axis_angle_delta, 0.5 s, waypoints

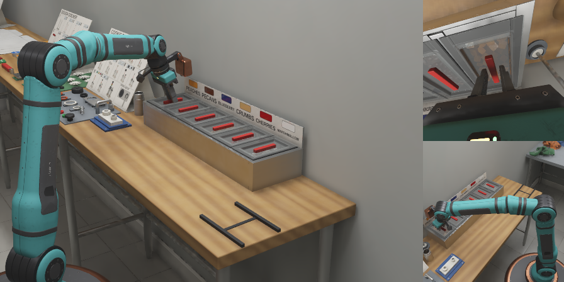R 117 746 104, 17 29 -94, -86 50 0, 26. Camera 1153 -1058 782, -40 83 -38, 90 43 -1

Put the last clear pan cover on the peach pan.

position: -0.4 -0.8 5.2; rotation: -0.15 0.36 -0.92 0.5
